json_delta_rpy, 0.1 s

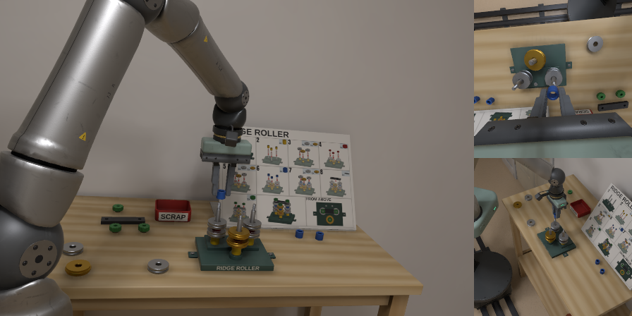R 538 32 1001, 1 0 -100, -72 69 0, 21. Base. Camera -213 -494 1319, 81 53 -25, 57 -81 12

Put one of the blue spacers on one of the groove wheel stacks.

{"arm": {"position": {"x": -0.6, "y": -0.3, "z": -0.1}, "grip": 0.09}}
